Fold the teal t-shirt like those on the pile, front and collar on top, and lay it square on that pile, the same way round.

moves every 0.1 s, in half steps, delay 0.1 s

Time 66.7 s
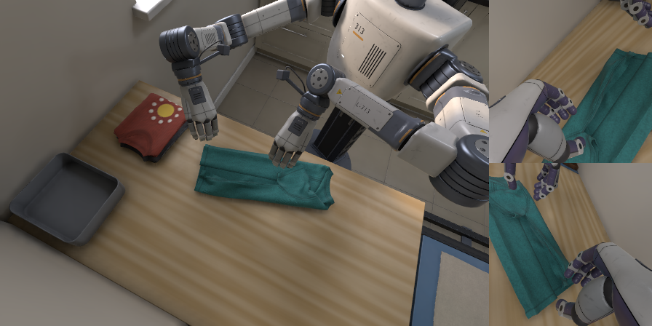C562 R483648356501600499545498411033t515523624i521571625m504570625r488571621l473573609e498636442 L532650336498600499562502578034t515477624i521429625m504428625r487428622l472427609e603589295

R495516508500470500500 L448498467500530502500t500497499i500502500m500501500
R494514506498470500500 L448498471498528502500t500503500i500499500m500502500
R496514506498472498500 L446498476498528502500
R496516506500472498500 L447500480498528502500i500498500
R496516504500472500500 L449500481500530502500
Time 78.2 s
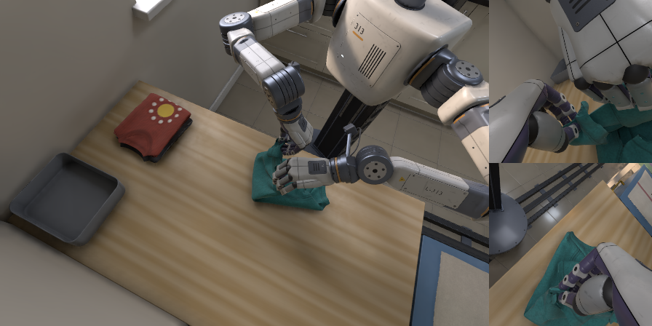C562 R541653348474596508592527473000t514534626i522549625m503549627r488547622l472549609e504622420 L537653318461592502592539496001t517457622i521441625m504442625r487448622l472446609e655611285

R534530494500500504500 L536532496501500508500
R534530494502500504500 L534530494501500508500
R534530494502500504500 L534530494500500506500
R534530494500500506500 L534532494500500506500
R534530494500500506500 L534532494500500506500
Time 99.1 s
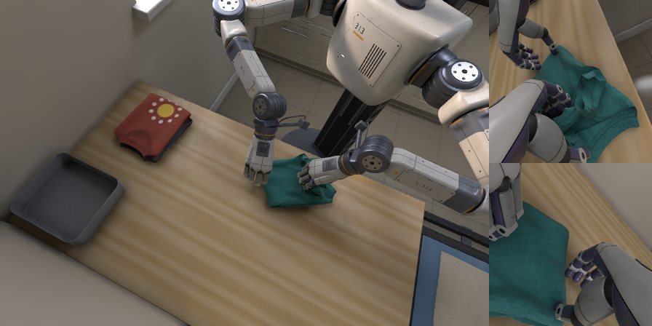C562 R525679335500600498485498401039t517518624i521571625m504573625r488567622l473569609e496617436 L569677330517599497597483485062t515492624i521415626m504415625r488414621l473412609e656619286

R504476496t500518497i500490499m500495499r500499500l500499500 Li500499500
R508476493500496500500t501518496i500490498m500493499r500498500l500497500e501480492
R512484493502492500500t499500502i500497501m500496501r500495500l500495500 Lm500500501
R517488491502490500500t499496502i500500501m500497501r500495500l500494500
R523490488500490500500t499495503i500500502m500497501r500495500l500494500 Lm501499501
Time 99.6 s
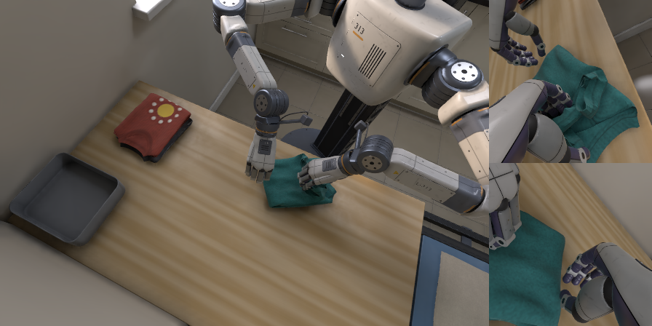C562 R527674334500600499489499401016t516533623i521562625m504566625r488564622l472566610e497614434 L569677330517599497597483485062t515492624i521415626m504415625r488414621l473412609e656619286

R525494486500488500500t500502501i500496500m500495500r500495500l500494500 Lm501499500
R521498489500490500500m500495500r500495500l500494500
R510500495500494500500t500505500i500494500m500495500r500495500l500494500
R502500500t500505500m500495500r500495500l500494500 Lm499500500
Rt500505500i500495500m500495500r500495500
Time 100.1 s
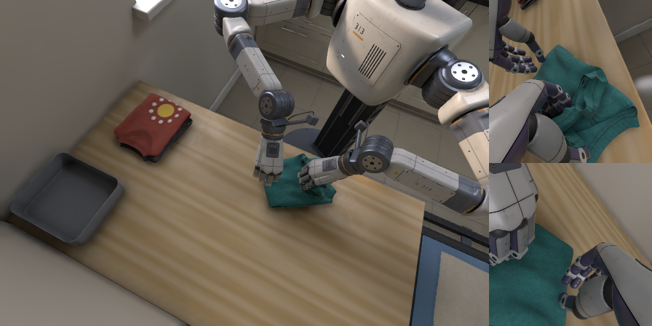C562 R531673332500600499496499400010t515534625i521557626m504560625r488557622l472557610e497614432 L569677330517599497597483485062t515492624i521415626m505415626r488414621l473412609e656619286

Rt500505500i500494500m500495500r500495500
R498500500t500505500m500495500 L500500500
R494500500t500505500m500495500
R490500499t500505499i500496499m500498500 L500500502
R484500499500498500500t501512495i499493497m500497498 L502500504m500500499
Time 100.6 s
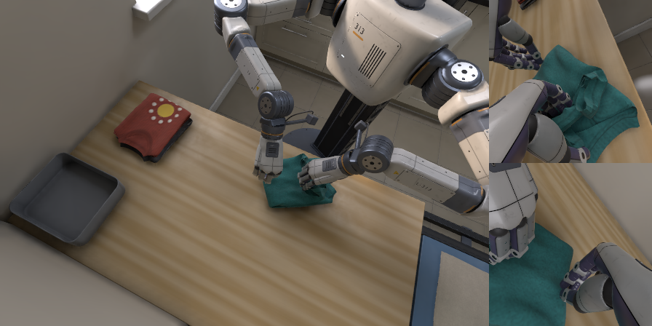C562 R531673332500600499496499400000t515540625i521552626m504553626r488551622l472553610e497614432 L569677330517599498597483485062t515492624i521415626m504415626r488414621l473412609e656619286

R480500499t502518493i499490496m500496498 L502500506i500500499
R478500499500496500500t501511496i499493497m500498499 L502500506
R476500498t501503499i500496498m500500501 L502500506
R474500498500498500500t501501499i500497499 L502500506
R476500498500498500500 L502500506i500500501m500500501
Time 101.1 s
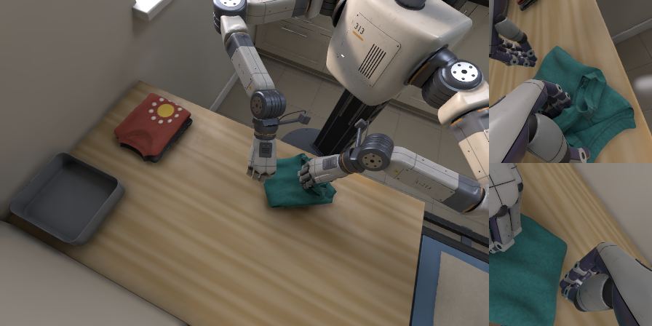C562 R525673331500600499498499400000t514543624i521552626m504552625r488551622l472553610e497614434 L570676332517599497597483485062t515492624i521415625m504415625r488414621l473412609e656619286

R476500498500496500500m500500499 L503500508
R476500500 L503500508
R478500499500498500500 L502500506
R482500499 L500500504
R488500499500498500500 L500502504
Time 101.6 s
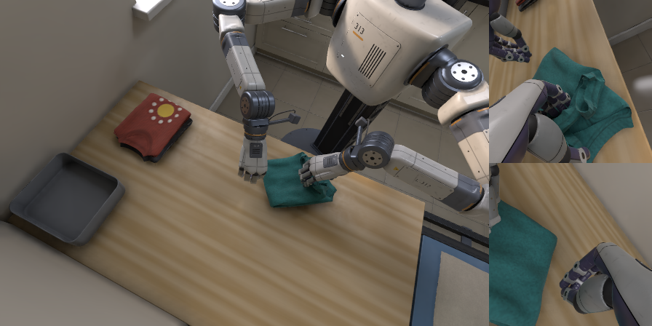C562 R519673331500600499501499400000t515542623i522552626m504552624r488551622l472553610e496614435 L570676333517599497597483485062t515492624i521415626m504415626r488414621l473412609e655619286

R492500499
hold
hold
hold
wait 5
R508500499
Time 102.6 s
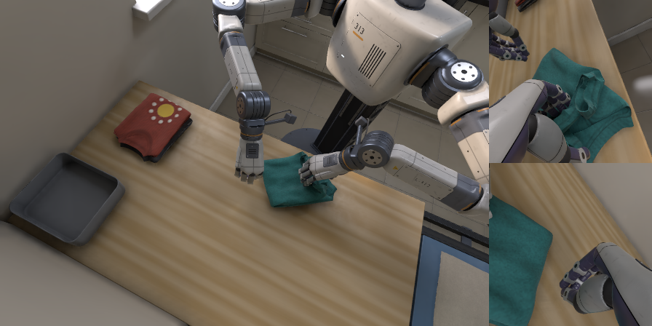C562 R518673331500600499501499400000t515542623i522552626m504552624r488551622l472553610e496615435 L570677334517599497597483485062t515492624i521415626m504415626r488414621l473412609e655619286

R516500499
R526500498500498500500
R534500498500496500500
R542500497500496500500e505494486
R544502497502496500500e505490486 Li500501499
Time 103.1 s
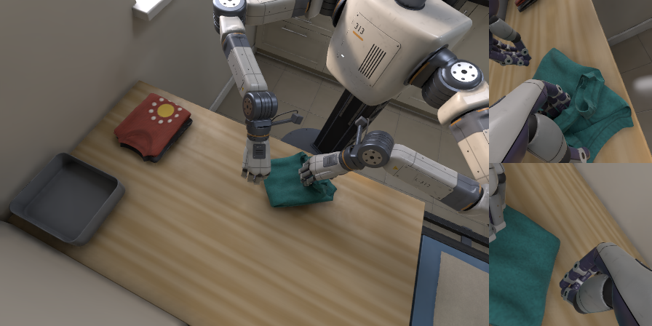C562 R523673331500600499503499400000t515542623i522552626m504552624r488551622l472553610e497615434 L570677334517599497597483485062t515492624i521415626m504415626r488414621l473412609e655619286

R542502499502496500500
R540504501502496500500
R536506502 L500498500
R530510502500498500500
R522512503t501504499i499496498 Li500499501
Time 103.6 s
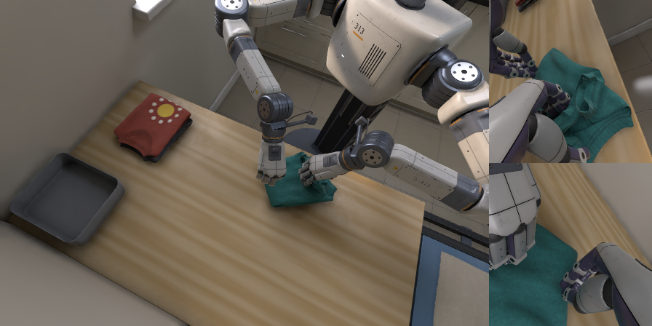C562 R534674331500600500506500400000t515542623i522552626m504552624r488551622l472553610e498614430 L570676334517599497597483485062t515492624i521415625m504415626r488414621l473412609e655619286

R512512501
R506514500i499497499
R502514500
R500512500t501510497i499491497m500498499r500496500l500496500
R500512500t502517493i499486495m500496498
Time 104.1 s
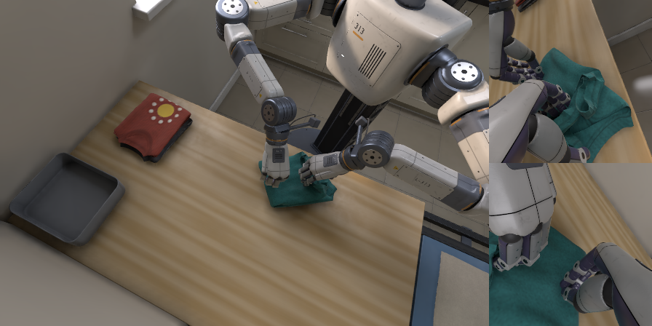C562 R536677331500600500506500400000t514543624i521552626m504552624r488550622l472553610e499616429 L570676334517599497597483485062t515492624i521415626m504415626r488414621l473412609e655619286

R500514500t503519492i499486494m500495498
R500512500
R500508500t503517493i497488495
hold
hold
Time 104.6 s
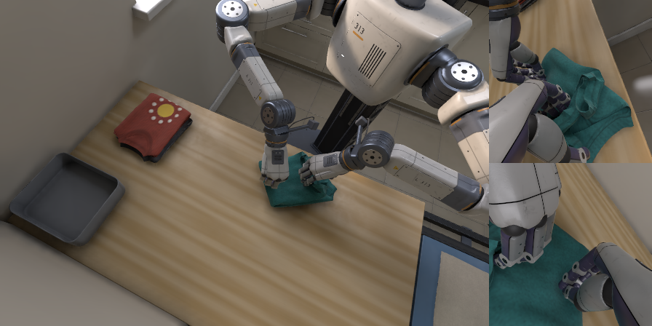C562 R536679331500600500506500400000t514546623i523550626m504551624r488547622l472549610e499618429 L570676334517599497597483485062t515492624i521415626m504415626r488414621l473412609e655619286

hold
R496502498
R492502499
R488502499
R484502497
R482502495
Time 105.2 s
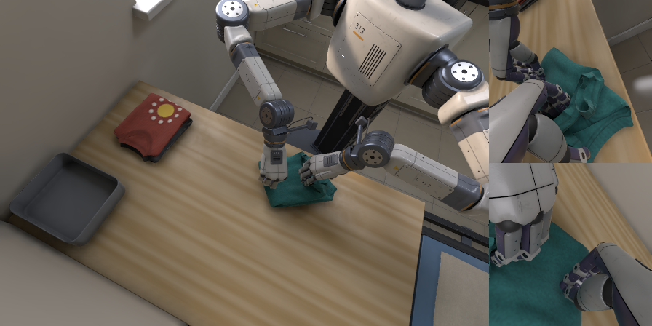C562 R534680330500600500506500400000t513546623i521551626m504550624r488547622l472549610e499618429 L570676334517599497598483485063t515492624i521414626m504415626r488414621l473412609e655619286

R480502495
R478500495
R476500496
R476502496
R478502495e498496504
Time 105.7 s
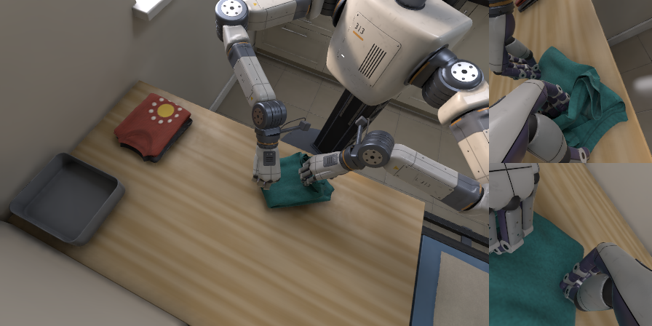C562 R529679329500600500506500400000t513546623i521551626m504550624r488547622l472549610e498618430 L570676334517599497597483485063t515492624i521414626m504414626r488414621l473412609e655619286

R478502495e500492498 Lm501501499
R478500495e500494498
R480502495
R484502495
R488502497
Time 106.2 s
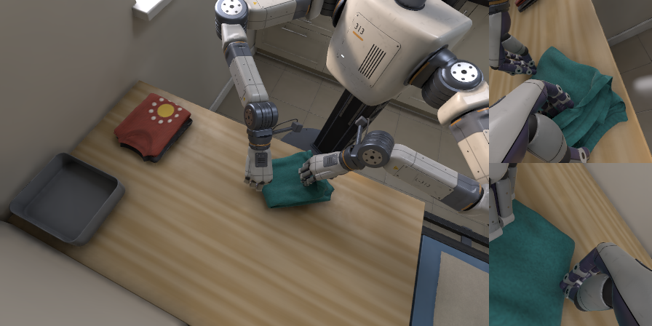C562 R524680328500600500506500400000t513546623i521551626m504551624r488547622l472549610e498617430 L570676334517599497597483485062t515492624i521414626m505415625r488414621l473412609e655619286

R492500499
hold
Lm499500501
hold
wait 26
R498490498500502500500m501497499 L500490500t500494500i500505500m500506500r500506500l500506500
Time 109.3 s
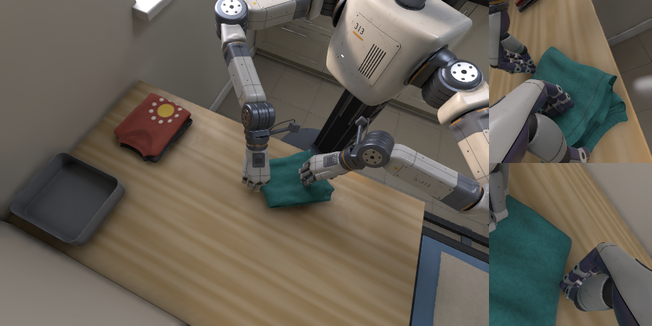C562 R523680328500600500506500400000t513546623i521551626m504551624r488547622l472549610e498617430 L570676334517599497597483485062t515492624i521414626m504415626r488414621l473412609e655619286

R494480498500504500500t503506497i499495498m500503500r499506501l499505501 L500478500500500502500t500488500i500511500m500512500r500512500l500512500
R492468501500508500500t502489501i500509500m500514502r499516501l498515501 L498462498500500504500t500488500i500511500m500512500r500512500
R490462505500512500500t501477502i501519500m500517501r500523500l499521501 L496456496500500506500t500490500i500507500m500506500r500505500l500503500
R491462509500518498500t502479502i500517500m500513500l501518499 L489458493502502506500t500497500i500505500m500504500r500504500l500504500
R491466515498524496500t500484501i500514500m500510500 L483468489504504504500t500498500l500503500
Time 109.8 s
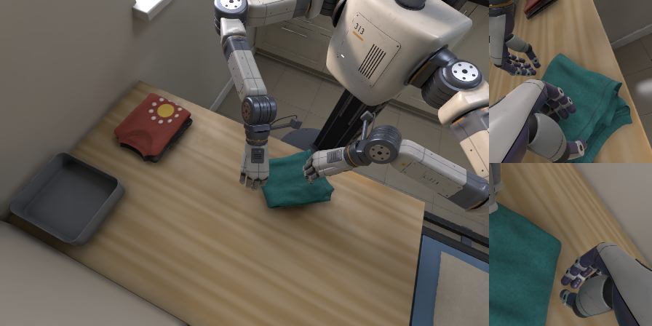C562 R521672329500600500497500400022t515529625i522566626m504566626r487568622l471569611e497613432 L569668333513599498598487485037t515479625i521426626m504427626r488426621l473423609e657617286

R493472522498528496500m500505500r500504500l502505499 L475474482506504504500t500497499i500504499m500503499r500505500l500505500
R496474530500530494500r500502500 L468478474508504503500t500500499i500501500m500501500r500501500l500501500
R503478538500530494500t500499500 L462482468508504503500t500499500
R505480540500528494500e492480529 L460486467506504504500m500499500
R504486536500528494500 L458490465506504504500e478498497
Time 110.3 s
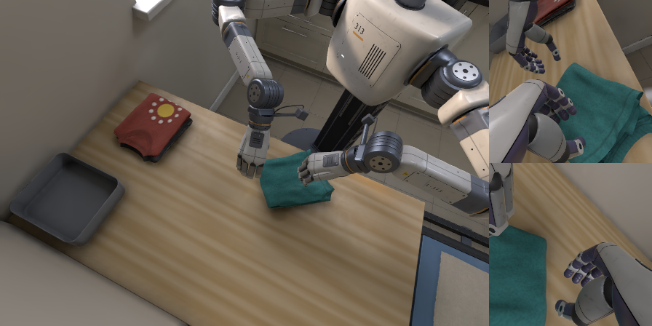C562 R520666336504600498474499403034t515522625i522571626m504571626r487572622l473573610e495610437 L562663327510599503598490481034t515478624i521429626m504429626r488429621l473427609e655616285

R504490530500530494500 L458492469506504504500e482496495
R505496522500530494500 L462496472506504504500
R505498514500530494500 L466500478504504502500
R505498508500530496500 L467500482504504502500
R507502508500528496500 L469504484504502500500
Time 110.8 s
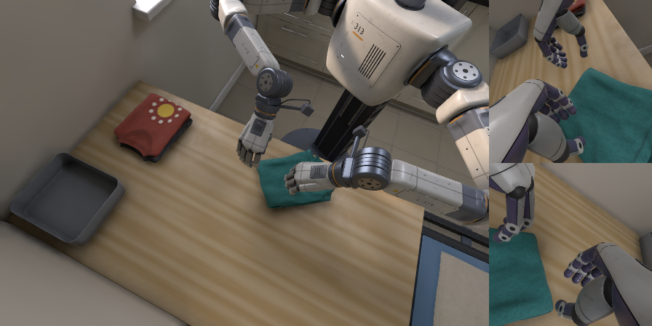C562 R522664341509599495450500414034t515522625i522571626m504571626r487572622l473573610e494608441 L552661321509599508597494477034t515477624i521429626m504428625r488428621l473426609e649616284

R507502508500528496500 L469504484504502500500
R507502508500530496500 L471504486504502500500
R506504506500530496500 L469504488504504502500
R506504504500530494500 L469506488
R506504502500528494500 L471508488504502500500
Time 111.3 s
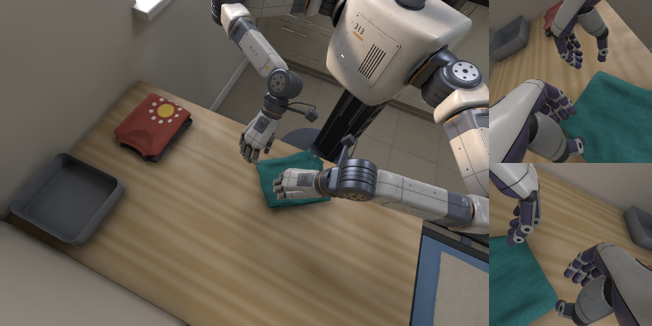C562 R523665343511599492429502430034t515522625i522571626m504571626r487572622l473573610e495610439 L544662317509599512596495474034t515477624i521429626m504428625r488428621l473426609e643618284

R506504502498530496500 L471510490504502500500
R506506502498530496500 L471512492504504500500
R508506501500528496500e507502480 L472514494
R506512500500522496500e509500479 L474518494502502500500
R506516498500516498500e509506479 L476520498
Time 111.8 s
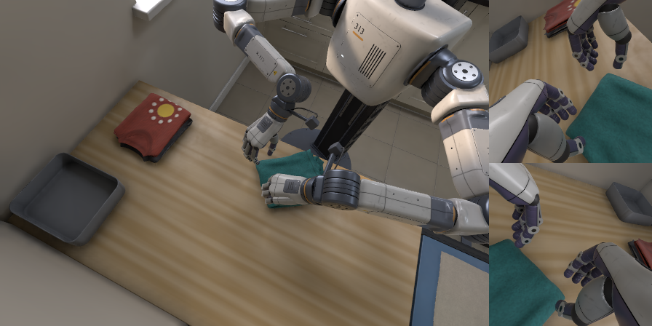C562 R525666343512598487413505451034t515522625i522571626m504571626r487572622l473573610e497611433 L536666315509599514596495471034t515477624i521429626m504428625r488428621l473426609e634620284

R506522496 L484524499502500500500
R506522498 L488524501
R504516498
L498504500
hold
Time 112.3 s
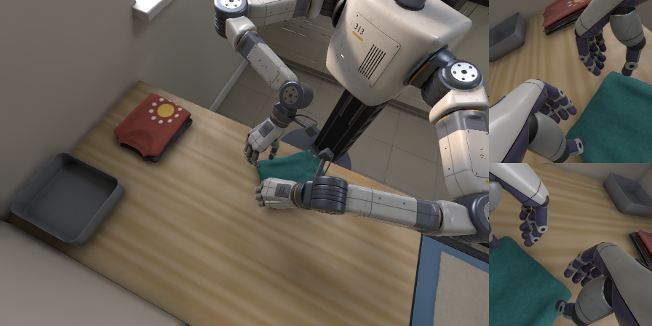C562 R526670343512598487411505454034t515522625i522571626m504571626r487572622l473573610e498614431 L533670315510598515596495471034t515477624i521429626m504428625r488428621l473426609e632623285

L500500500
hold
R500502500 L498502500
R498504498 L498504498
R496508496 L496508496
R495514492 L492514495
R495518492 L490518495
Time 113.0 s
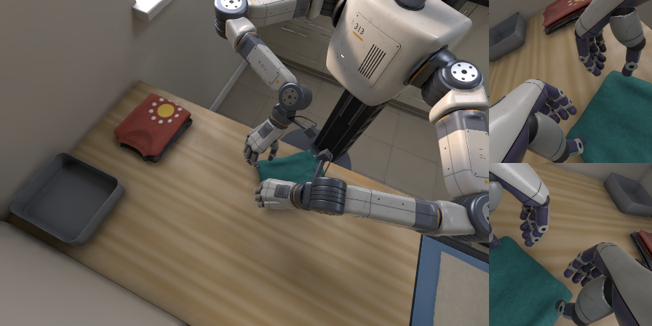C562 R526672342512598487411505454034t515522625i522571626m504571626r487572622l473573610e498614431 L532671314509598515596495471034t515477624i521429626m504428625r488428621l473426609e631623285

R496522494 L492522497
R496522496 L496524498
R500524498 L500524498e500500500
R500524500 L500522498e502500500
R500522500 L500520498
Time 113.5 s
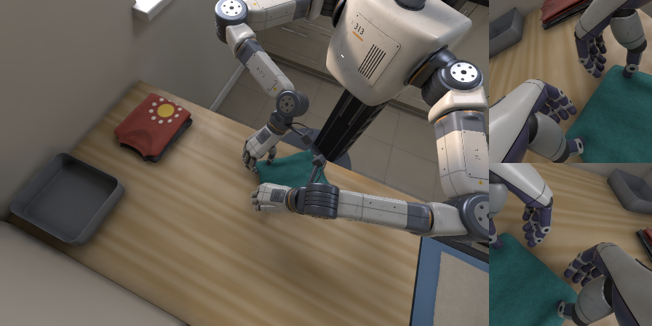C562 R525678341512598487411505454034t515522625i522571626m504571626r487572622l473573610e498618430 L531677313509598515596495471034t515477624i521429626m504428625r488428621l473426609e630625285

R500516500 L500518500
R500514500 L500514500
L500510500t500501500
hold
Lt499500500
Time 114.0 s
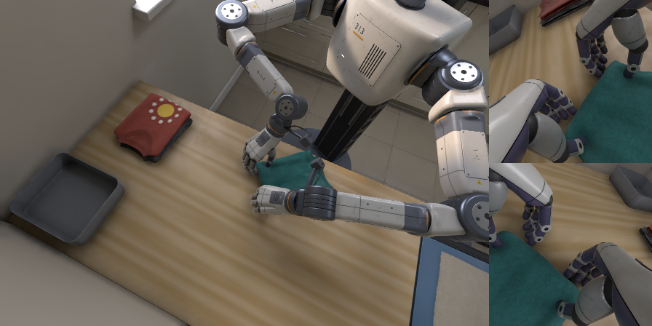C562 R525680341512598487411505454034t515522624i522571626m504571626r487572622l473573610e499620430 L531680313509598515596495471035t516478624i521429626m504428625r488428621l473426609e630626286

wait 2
Rt500505500i499493500m500494500r500494500l500497500 Lt499495500i500506500m500505500r500504500l500504500
hold
Rt500505500i500493500m500494500r500494500l500496500 Li500506500m500505500r500504500l500504500
Rt500506500i500493500m500494500r500494500l500496500 Lt500495500i500506500m500505500r500504500l500505500
R498506498t500506500i500493500m500494500r500494500l500495500 Lt500495500i500506500m500505500r500504500l500505500
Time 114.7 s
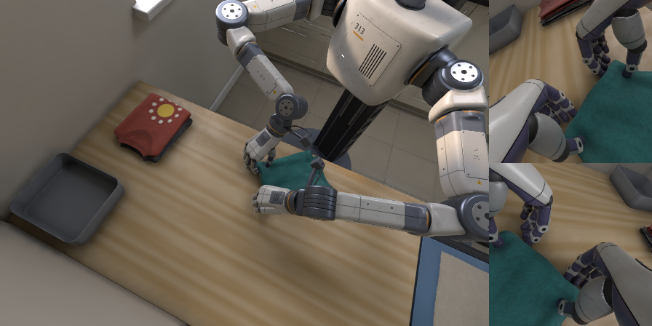C562 R525680341513598487411505454024t515525625i521564626m504564626r487565622l473569610e499620430 L531680313510598515596495471026t515476625i521435626m504434625r488433621l472431609e630626286

Rt500506500i500493500m500494500r500494500l500495500 Lt500494500i500507500m500505500r500504500l500505500
Rt500507499i500492499m500494499r500494500l500494500 Lt499493500i500507500m500505500r500504500l500506500
Rt500502499i500492499m500494499r500494500l500494499 Lt499498499i500508499m500505500r500504500l500506500
Ri500492499m500494500r500494500l500494500 Li500509499m500505500r500504500l500506500
Ri500494499m500495500r500494500l500494500 Li500509499m500506500r500504500l500506500
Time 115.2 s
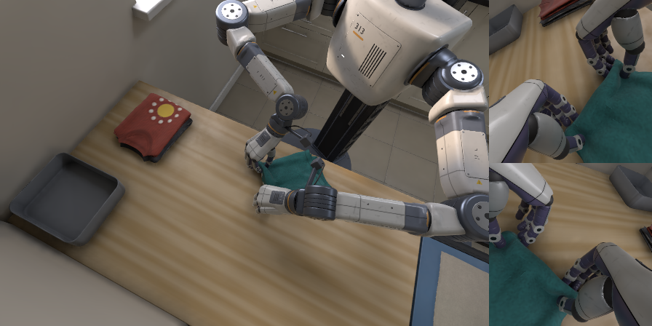C562 R525680341513598486411505454012t516527625i521554626m504555625r487555622l473560609e499620430 L531680314509598515596495471018t515475625i521443626m504442626r488439621l472440609e629626286

Ri500494499m500495500r500494500l500495500 Li500508499m500506500r500505500l500506500
Ri500495499m500494500r500494499l500494500 Li500509498m500506500l500506500
Rm500495500r500495499l500494500 Lm500506500r500505500l500506500
Rt499509499i499496499m500499499l500493500 Lm500507499r500505500l500505500
Rt500519495i499491496m501497497 Lt500492499i499506498m501503498r500509500
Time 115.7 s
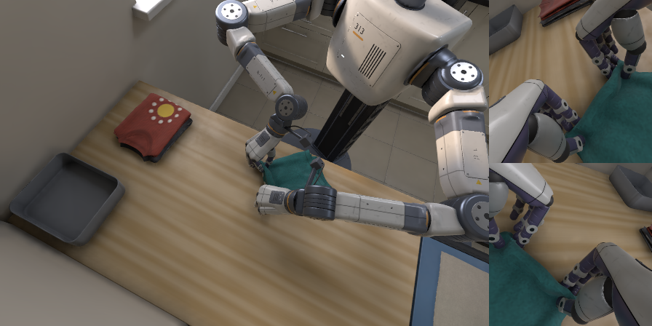C562 R525680341512598486411505454008t516526625i521549625m504549626r487548621l472553610e499620430 L531680314509598515596495471012t515476624i522449626m504449626r488445622l472448610e629626286

Rt502528491i498487494m501494496 Lt501481496i498511496m501504497
Rt502528490i498486494 Lt502472492i498515493m501506496
Lt502472491i498516493
Rt502526490i499484493m501493497 Lt502475491m500506497
Rt501528490m501492497 Lm500506498
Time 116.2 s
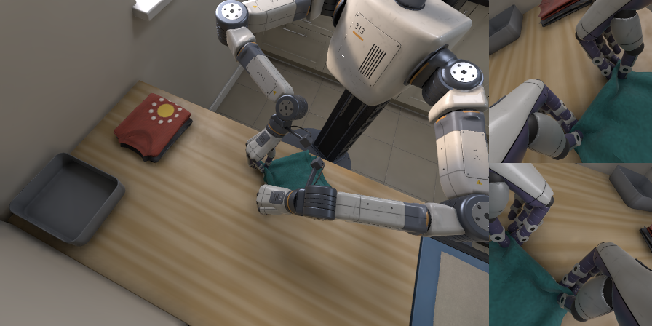C562 R525680341512598486411505454003t517531624i524548625m504549625r487547621l472549609e499620430 L531680314509598515596495471002t516468624i519451625m504452624r488453621l472451610e630626286

Rm501491496 Lt502475491
Lm501507498
Rt501529489m500491496 Lm502507497
Lt502474491
R498502500 L500502500t502474490
R498496500 L500498500
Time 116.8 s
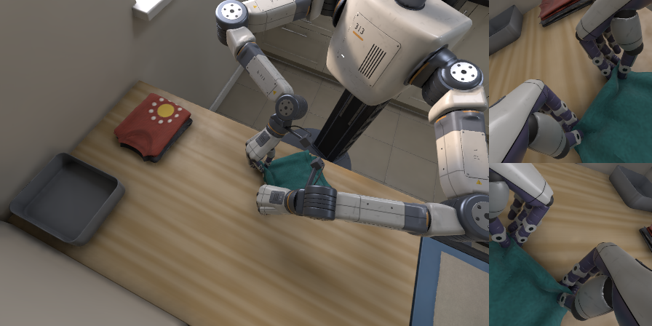C562 R525680341512598486411505454002t517532625i523549625m504549626r487547621l472549609e499620430 L531680314509598515596495471001t516468624i519451625m506453625r488453621l472451610e629626286

R498490502m501491495 L500490498
R500482502e498480500 L500484498
R500474502e498478500 L502476498500500502500
R500470502500500502500 L502470500
R500470502498500504500 L502468498500500504500
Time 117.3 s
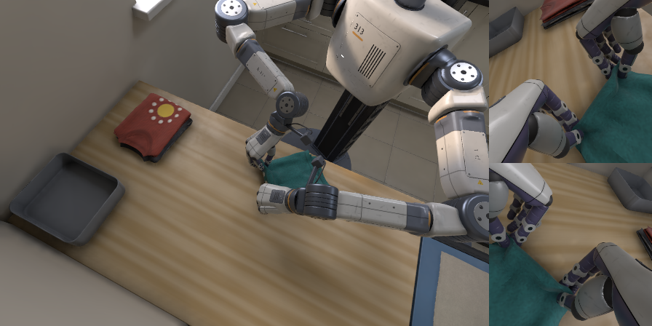C562 R525677341512598487411505454002t518532625i523550626m505548626r487547621l472549609e498617430 L531676313509598515596496471000t517468624i519451625m506454625r488453621l472451610e630625285

R502470502496500506500 L502470498502500506500
R502470502496500506500 L502472498502500506500
R502470502498500506500 L502470500502500506500
R502470502498500506500 L502470498502500506500
R500470502496500506500 L502470498503500508500
